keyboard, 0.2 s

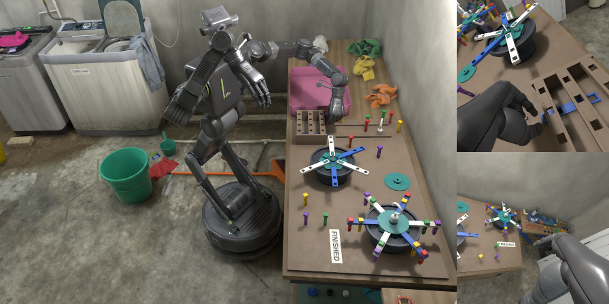R 6 752 1131, 0 100 0, 75 0 -67, 96, tips 15 -12 123, 21 106 124, 4 106 125, -13 107 122, -28 104 102. L 383 1255 1593, -20 97 16, 6 -15 99, 4, tips 15 -32 125, 16 -60 126, 6 -43 74, -10 -40 66, -21 -39 59. Base. Camera 1352, -8 66 75, 99 12 0

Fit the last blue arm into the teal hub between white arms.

L> f28 x1
